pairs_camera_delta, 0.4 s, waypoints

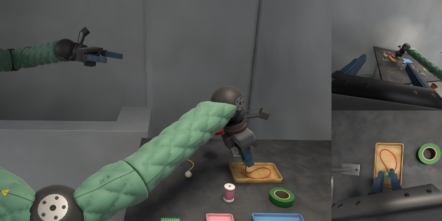R 242 147 927, 37 82 44, 27 36 -89, 19. L -203 -198 1177, 93 20 -30, -35 26 -90, 110. Camera 1358, 0 -93 -38

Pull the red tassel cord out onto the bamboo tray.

R: position x=-8 y=+22 z=+9 rotation rx=+0.0 ry=+0.0 rz=+0.1 grip=-19 | L: position x=+0 y=+0 z=+0 rotation rx=+0.0 ry=+0.0 rz=+0.0
